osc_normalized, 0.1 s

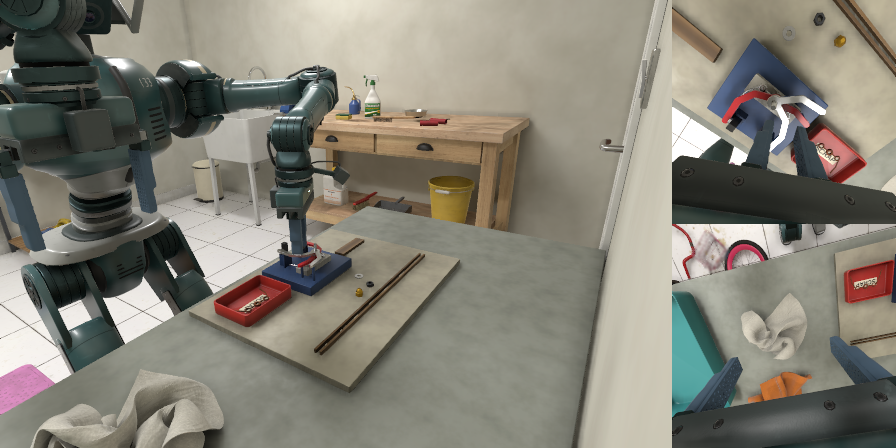R 476 -250 266, 0 0 -100, 0 100 0, 110. L 456 104 90, -1 0 -100, 45 -89 -1, 26. Base. Camera 922 -444 413, -53 77 -37, 83 56 -3

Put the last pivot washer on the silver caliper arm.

[0.000, 0.000, 0.000, 0.000, 0.000, 0.000, -1.00, 0.098, 0.074, 0.034, 0.000, -0.001, -0.045, 0.50, 0.000, 0.000, 0.000]
